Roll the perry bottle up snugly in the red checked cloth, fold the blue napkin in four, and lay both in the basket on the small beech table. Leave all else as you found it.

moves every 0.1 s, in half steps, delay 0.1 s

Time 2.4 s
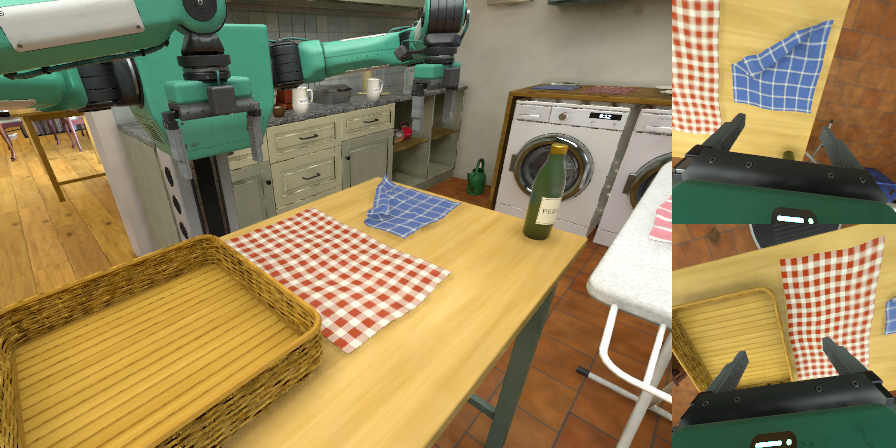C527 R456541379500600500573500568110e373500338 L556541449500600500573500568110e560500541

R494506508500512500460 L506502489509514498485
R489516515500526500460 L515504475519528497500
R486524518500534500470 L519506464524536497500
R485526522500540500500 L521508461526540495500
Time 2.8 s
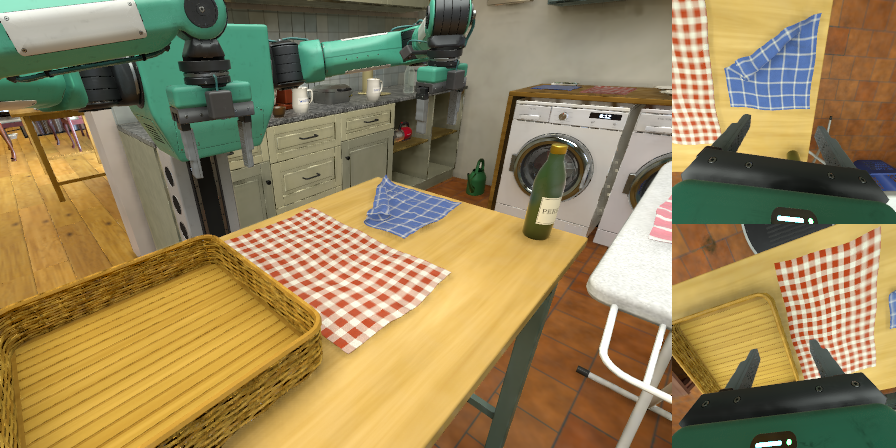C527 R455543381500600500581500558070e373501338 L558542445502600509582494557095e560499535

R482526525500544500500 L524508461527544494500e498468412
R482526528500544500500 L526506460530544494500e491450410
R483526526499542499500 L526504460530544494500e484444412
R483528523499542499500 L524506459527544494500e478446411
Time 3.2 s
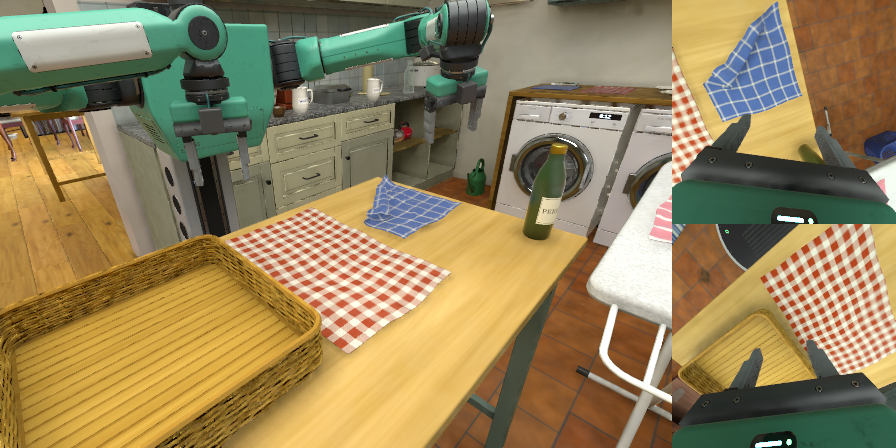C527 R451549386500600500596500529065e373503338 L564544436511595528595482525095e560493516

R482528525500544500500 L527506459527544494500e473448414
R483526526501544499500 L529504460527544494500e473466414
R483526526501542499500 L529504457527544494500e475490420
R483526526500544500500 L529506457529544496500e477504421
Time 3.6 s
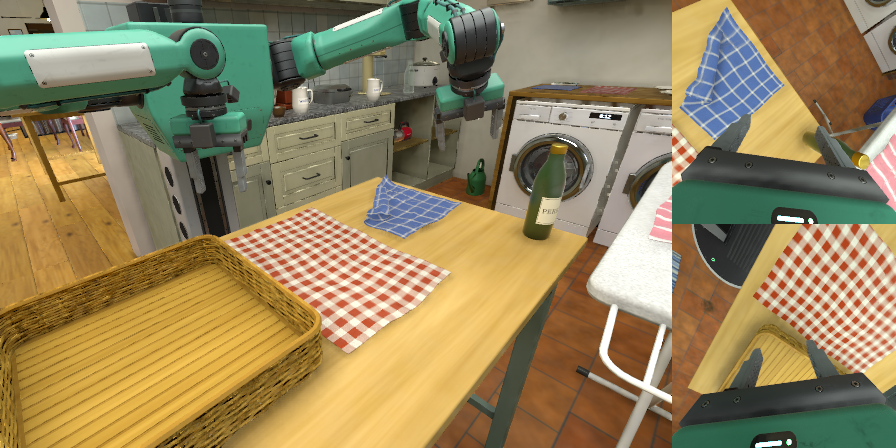C527 R448556391500600500600500496065e373505337 L571546427526587542597477488095e555482498

R486526526500544500500 L529506457529544496500e475506425
R486526526500542500500 L530504456527544494500
R483528526500542500500 L529504455527544494500
R483528526500544500500e504512499 L529504455527544494500
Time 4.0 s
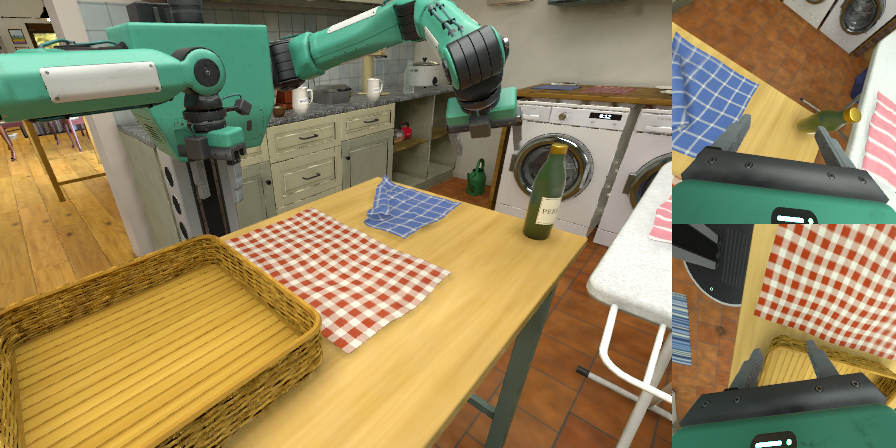C527 R445562397500600500593500464065e374508337 L577547417544576548586481452095e550483483

R485526525500544500500e508510500 L529506455527546494500
R485528528500542500500 L529506455527544494500
R483536529500538500500 L530512456527542494500
R483544529500534500500 L534520463526540495500
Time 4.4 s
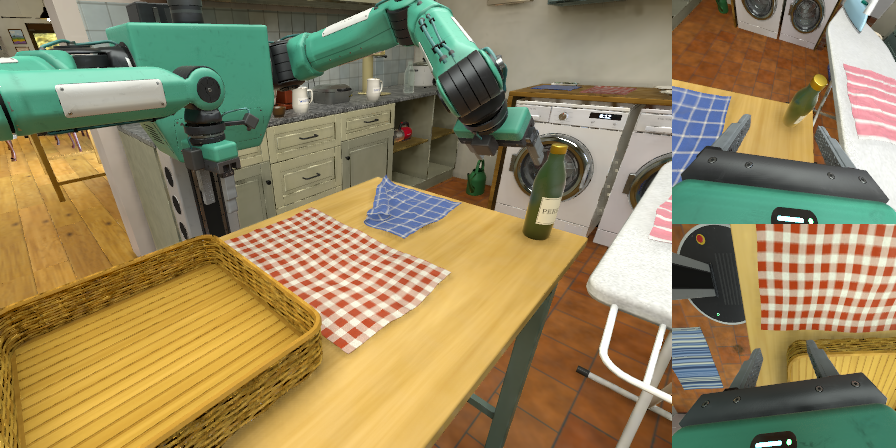C527 R442569402500600500577500436065e375511337 L584549407562564546565491424095e544485471

R485550528500522500500 L536540483517528498500
R485552525500510500500 L537554502509516498500
R486544521 L533554513
R492532515 L523540514500502500500
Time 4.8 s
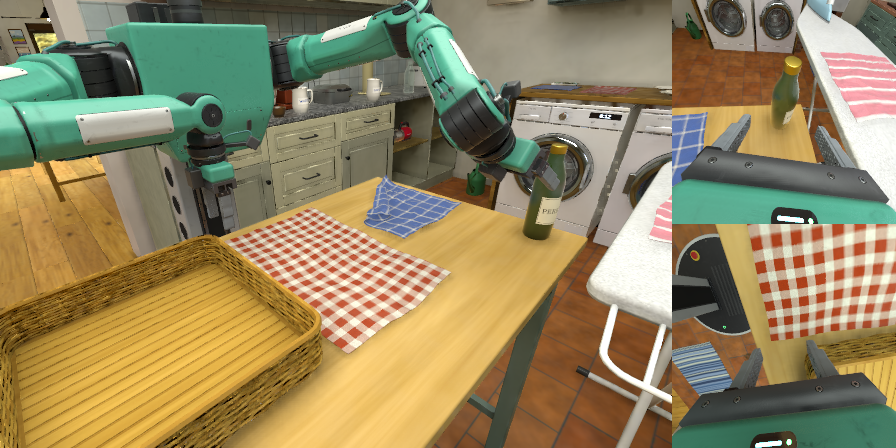C527 R438580407500600500567500426065e377518338 L592558403571557541550500413095e543491467

R497516508 L511520509
hold
hold
R499498501
hold
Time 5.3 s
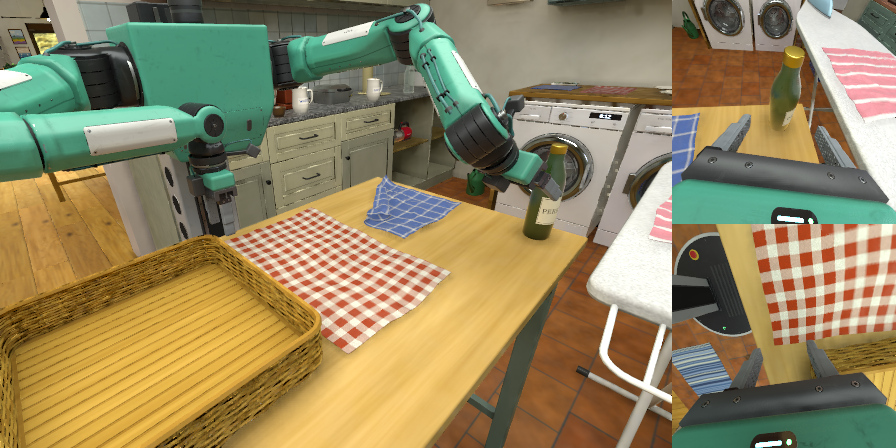C527 R438583409500600500567500426065e378522338 L595563404571557540549500413095e544494467

hold
L498498504
R498498504
L498496504
hold
R499498501
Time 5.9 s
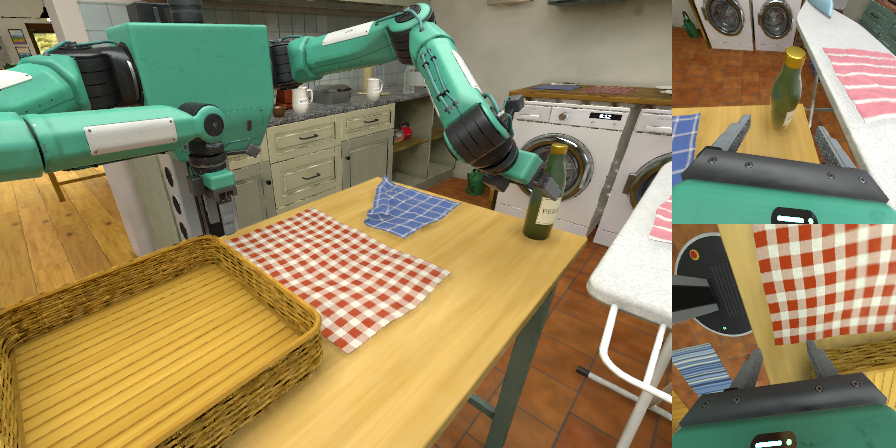C527 R438583409500600500567500426065e378522338 L595562405571557540549500413095e544494468

hold
L504504504
L515514511
L529524517
L536530521e512536510
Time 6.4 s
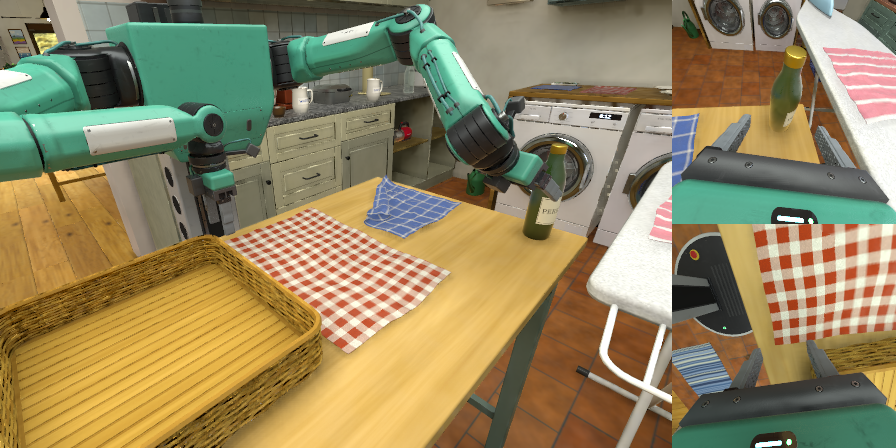C527 R437583409500600500567500426065e378522338 L596564406571557541549500413095e545495468

L537530523e515542516
L534528523
L533526521
L532524520
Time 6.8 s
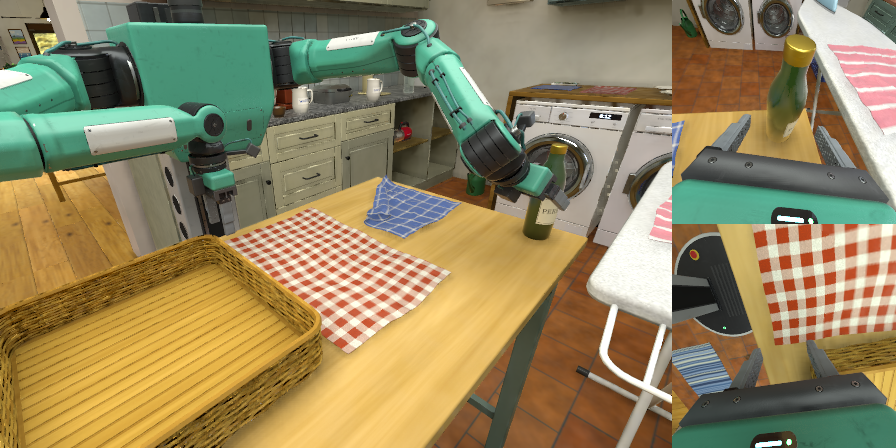C527 R438583409500600500567500426065e378522338 L604571410571557541550500413095e548502472

L530522518e507532513
L525520515e507536510
L518514514
hold
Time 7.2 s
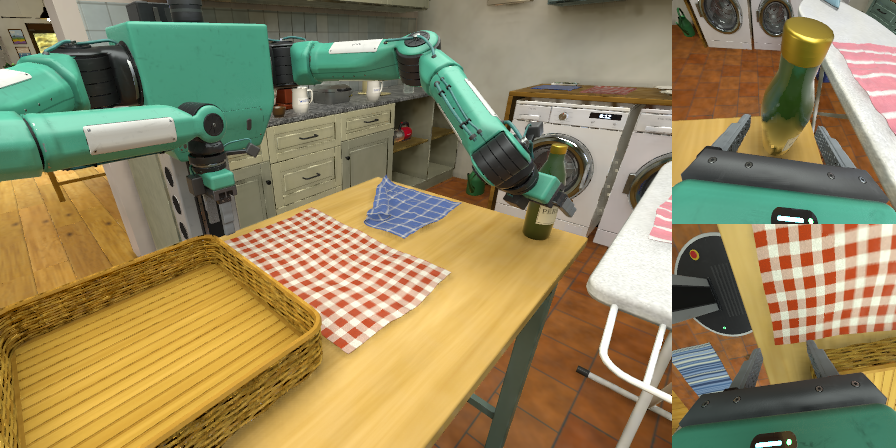C527 R438583409500600500567500426065e378522338 L612577414571557541550500413095e550508475

L500498503
hold
hold
L499498501500502500460
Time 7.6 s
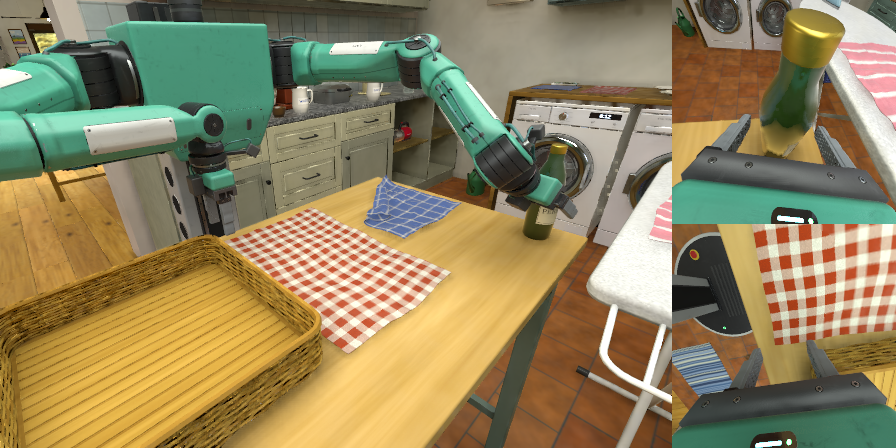C527 R438583409500600500567500426065e378522338 L612577414571557541549500413095e550508475

L499498501500500500460
L499498501500500500460
L497498500500500500460
L497498500500500500490
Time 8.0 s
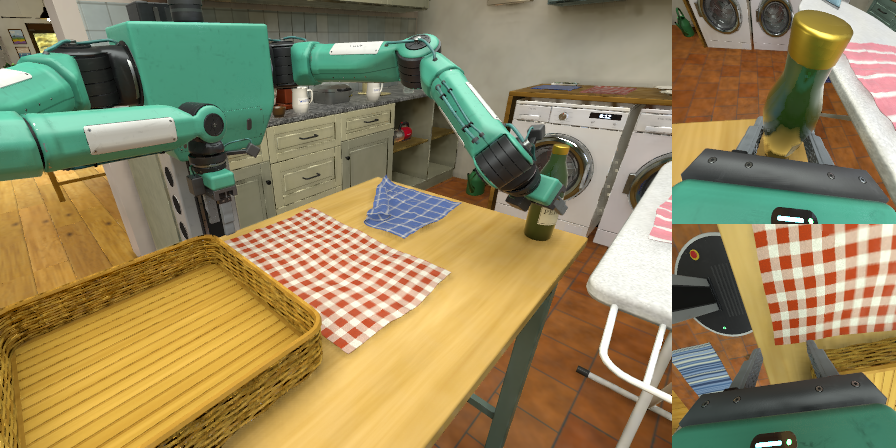C527 R438583409500600500567500426065e378522338 L612577414571557540549500413055e550508475

L497498503500500500490
L497498503500500500490
hold
L499498501
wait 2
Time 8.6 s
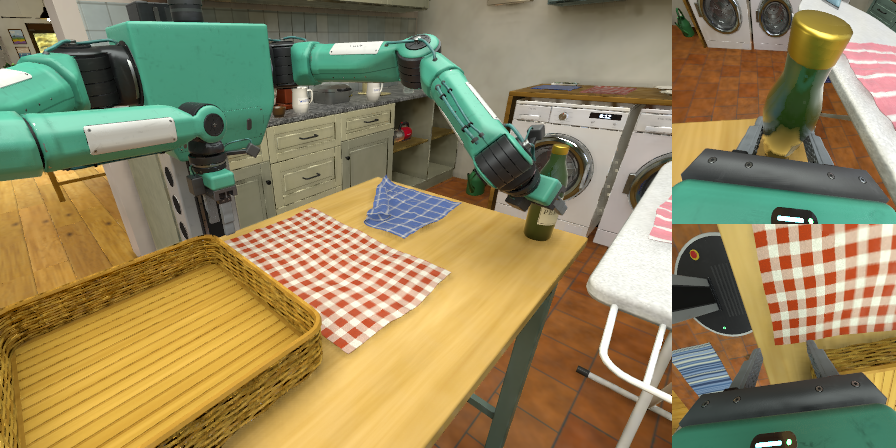C527 R438583409500600500567500426065e378522338 L612577414571557541549500413055e550508475

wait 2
L499478501497500503500
L493460501495500507500
L469450499489498515500
L436458496483496523500
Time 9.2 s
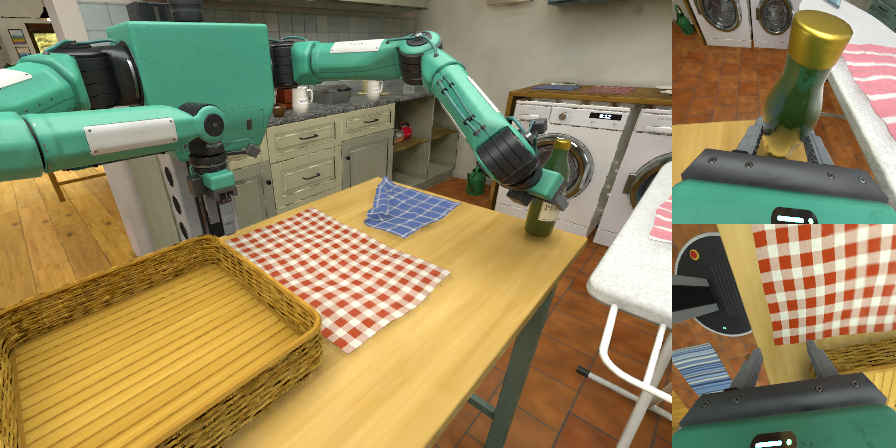C527 R438583409500600500567500426065e378522338 L611572414569561539549500413055e552504478

L408476492478496529500
L387494489474494534500e513488529
L379502489474494537500e511494530
L377504488474494537500e511502530
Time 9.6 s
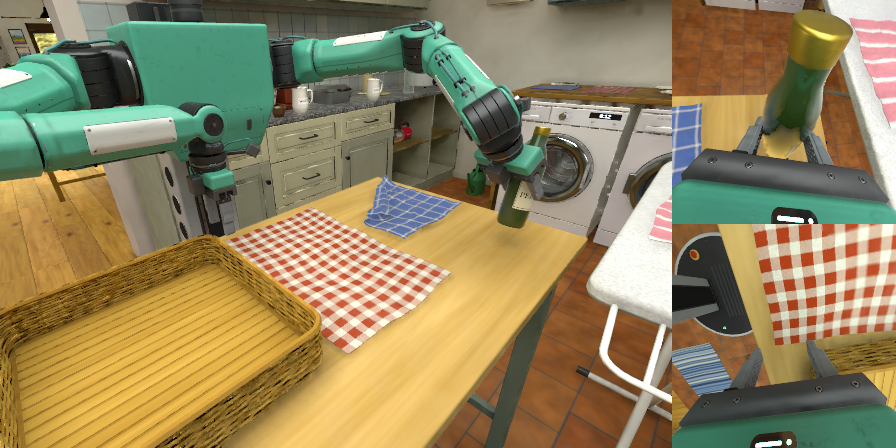C527 R438583409500600500567500426065e378522338 L590569412552581528552496415055e555500487

L376504486474494537500
L376502486474494540500
L376502486474494540500
L376502486474494537500e509524524
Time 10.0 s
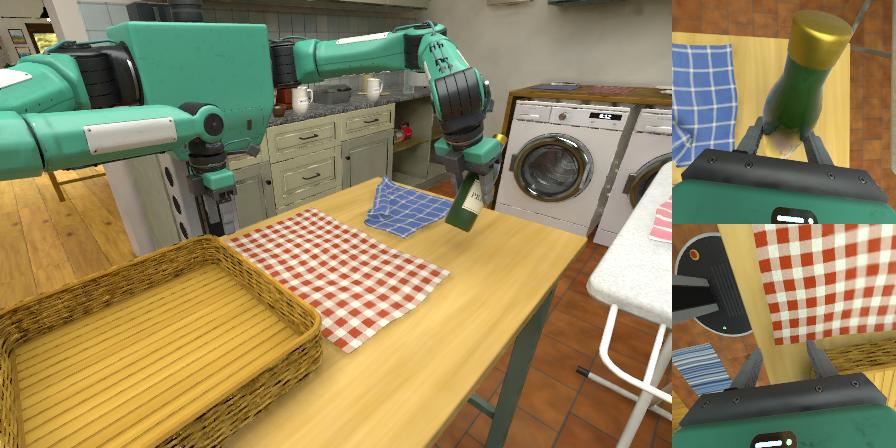C527 R438583409500600500567500426065e378522338 L567570409529594515556495417055e557502492

L376504486474494537500e507524523
L379504486476496536500e506530519
L383508488477496534500e504530513
L385508486477496532500
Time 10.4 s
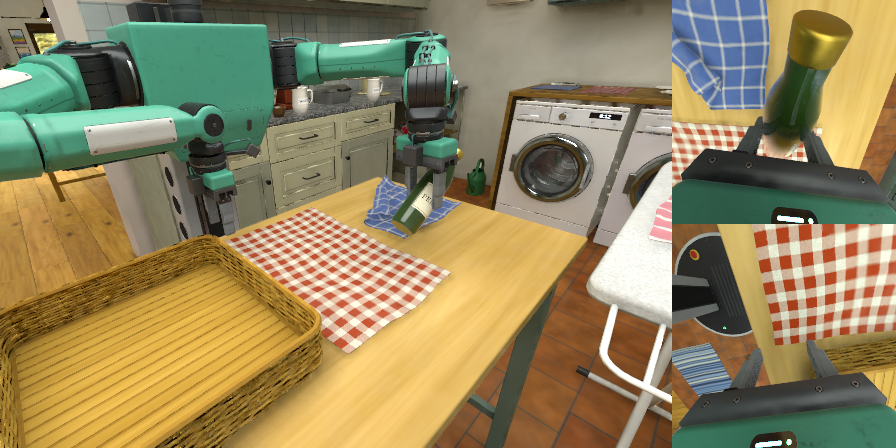C527 R438583409500600500567500426065e378522338 L541571406503600497560496420055e559507498

L387512487480496529500
L392514488482496528500
L393518490482496525500
L397520491483496523500
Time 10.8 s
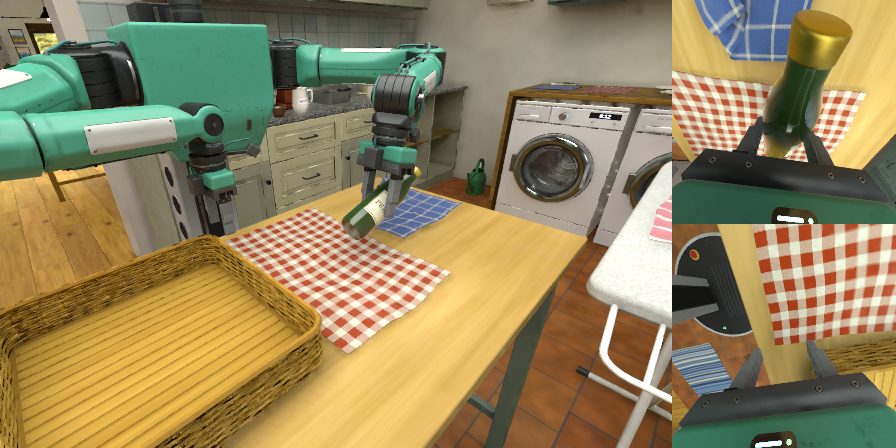C527 R438583409500600500567500426065e378522338 L517574402482597482564497423055e559514499

L400522491485496522500e493536487
L403522489485498522500
L401522490485498522500
L406520492486498521500
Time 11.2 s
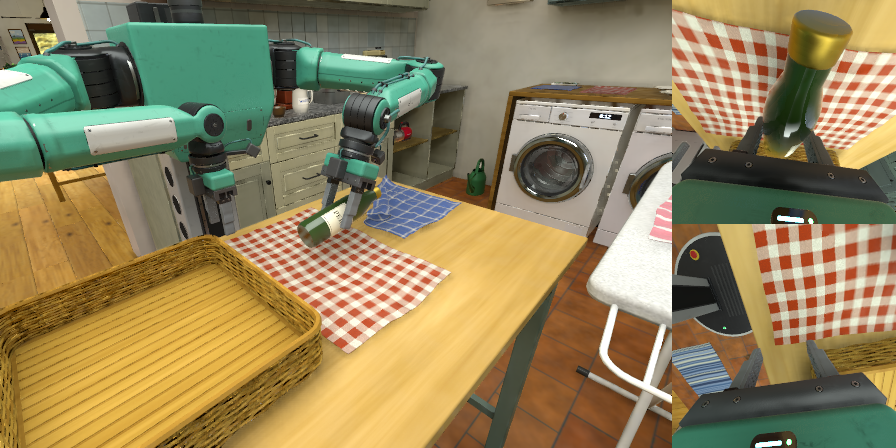C527 R438583409500600500567500426065e378522338 L493579399466589469566499425055e557525497

L427516494489498515500
L448510496491498511500
L472504499
hold
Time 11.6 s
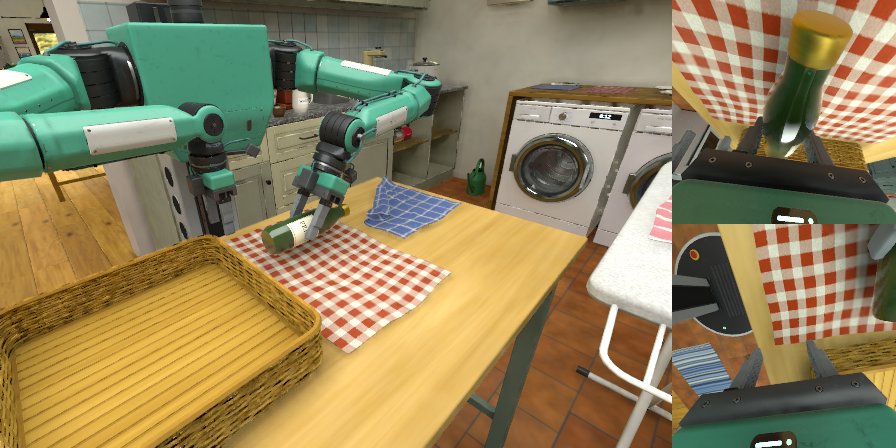C527 R438583409500600500567500426065e378522338 L479583398458582462567500426055e556531494

hold
hold
hold
R500514503500500500469 L498510504
R500530506e501516501 L497522506
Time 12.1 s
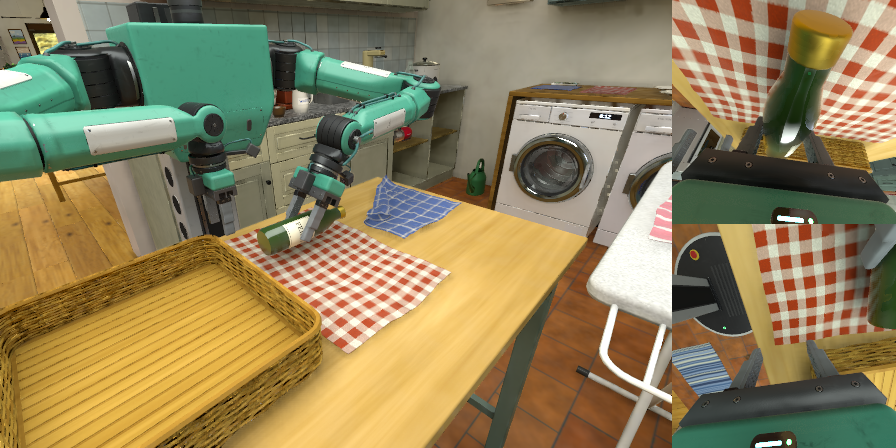C527 R438583409500600500567500426065e378523338 L479583398458582461567500426055e555532494

R498538507e503520503 L498526504
R500538506e503520503 L500522503
R498532504 L499518501
R498524504 L499512501
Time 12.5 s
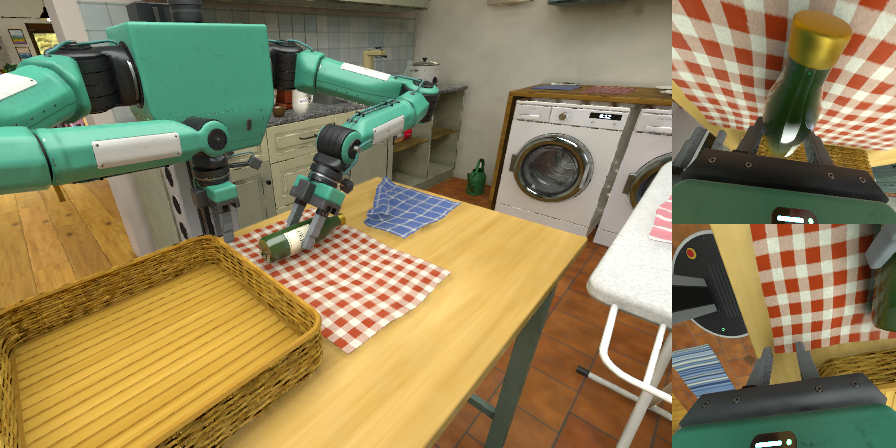C527 R438592410500600500567500426034e379527339 L479589398458582462567500426055e555535495

R499520501 L499506501
R499516501
R499512501
hold
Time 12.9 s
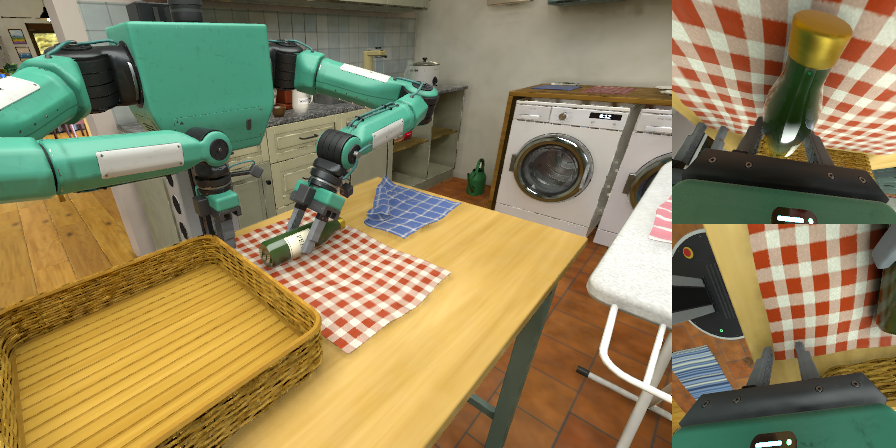C527 R438595410500600500567500426034e379528340 L479591398458582461567500426055e555535495

hold
hold
R499508501 L499500501500500500525
R499506501
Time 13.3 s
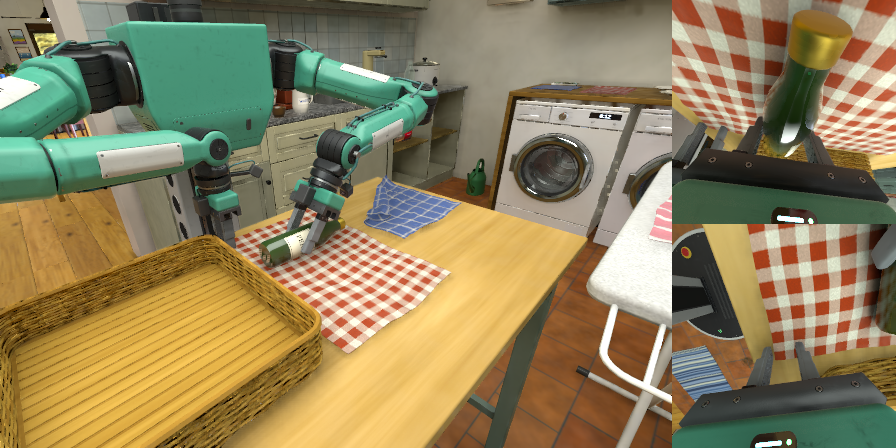C527 R438595410501600499567499426034e379528340 L479591398458582461567500426057e555535495

hold
R499504501 L500494503
L503480503
L504464504
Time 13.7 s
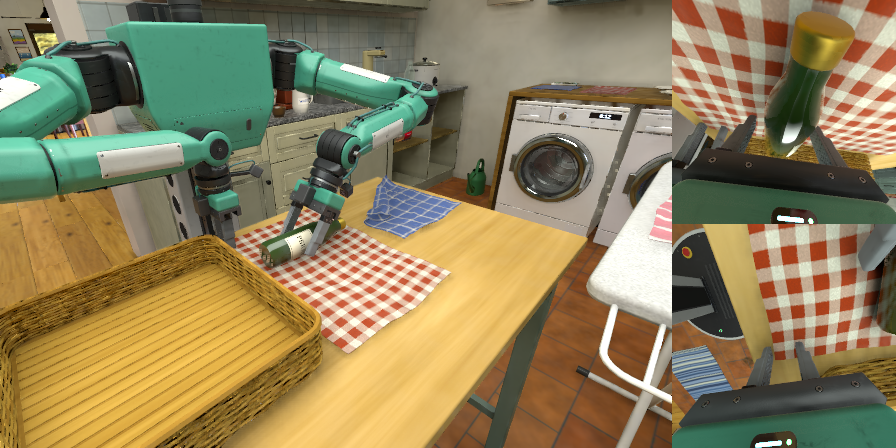C527 R438595410500600500567499426034e379528340 L479589398458582462567500426080e555535495

L505448506e510468505
L505440512e510460505
L506440524504500496500e511458509
L505448544510500491500
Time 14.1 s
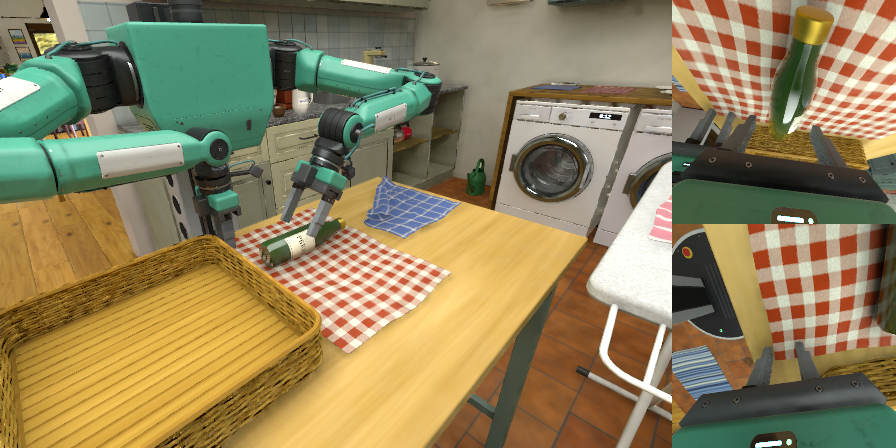C527 R438595410500600500567500426034e379528339 L480577401459583462567500426080e557526497

L504472570518500481500
L502496591522500474500
L500508600525502471500
L501510602527502470500
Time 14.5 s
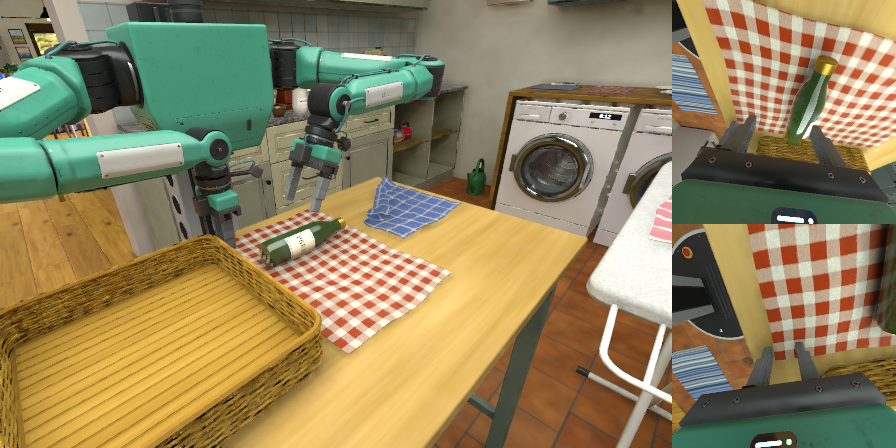C527 R438595410500600500567500426034e379528339 L481574419474593476567500426080e559518499

L500514598525500471500
L500518592524500476500
L501524584521500478500e499482490
L498526575518500481500e496492487
